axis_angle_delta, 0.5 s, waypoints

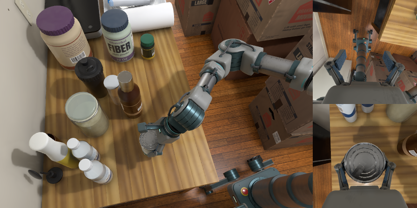R 564 -361 1038, 54 -8 -84, -15 -99 0, 73. L 452 -39 1223, 0 0 -100, 0 -100 0, 96. Base. Camera 604 -164 1750, -15 -41 -90, -93 36 -1

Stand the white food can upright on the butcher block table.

right position: 4.5 5.6 -3.1; rotation: 0.29 -0.09 0.95 1.5; gripper: 6.3
left position: 0.0 0.1 0.0
base: 0.0 0.0 0.0
